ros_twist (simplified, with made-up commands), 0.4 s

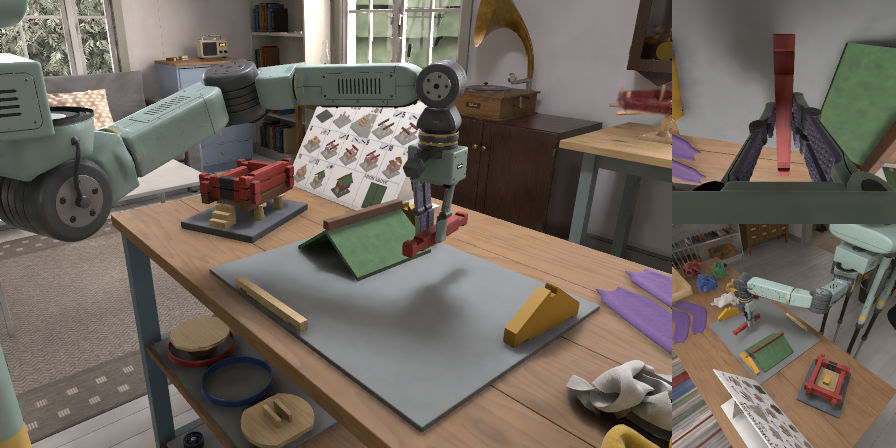R 762 -195 913, 1 0 -100, -20 98 -1, 19. Base. Camera 112 -749 1253, 58 73 -37, 78 -62 0

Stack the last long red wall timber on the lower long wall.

twist: {linear: {x: -0.044, y: 0.224, z: 0.055}, angular: {x: 0.01, y: 0.00, z: 0.09}}
gripper: {position: 0.009}
cmd_vel: {linear: {x: 0.000, y: 0.000}, angular: {z: 0.000}}
